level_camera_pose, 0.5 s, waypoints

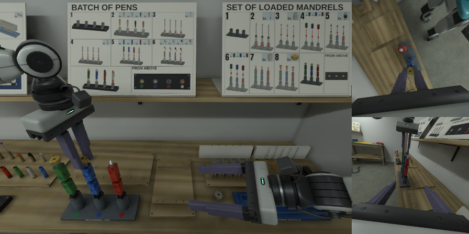R 60 367 259, -89 34 29, 31 0 95, 100. L -250 314 299, 0 100 0, -28 0 -96, 24. Base. Head 4 31. Camera 1367, 0 52 86, 100 0 0
R515592315411534529531500595100 L438579325500600500472500404024 B500500500 E500500

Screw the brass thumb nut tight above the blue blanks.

L437579325500600500401500486012
